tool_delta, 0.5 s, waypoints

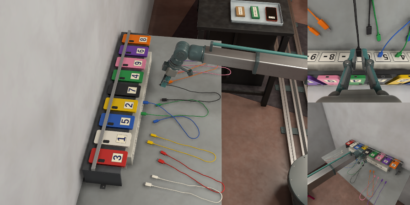R 52 1338 1317, -34 94 2, -6 0 -100, 12. Base. Camera 1434, 0 75 66, 100 0 0

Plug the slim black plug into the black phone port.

R429571494502500506488 B500500500
